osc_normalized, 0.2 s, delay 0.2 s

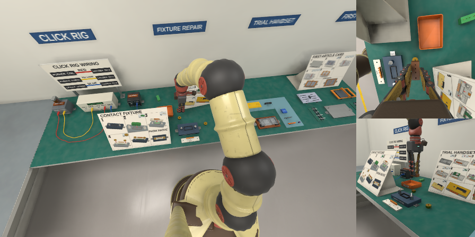R 586 264 139, -2 0 -100, 97 25 -2, 23. Base. Camera 46 205 939, 49 7 -87, 15 -99 0

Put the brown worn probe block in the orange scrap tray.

[0.055, 0.253, -0.098, -0.005, -0.001, 0.036, 0.74, 0.000, 0.000, 0.000]
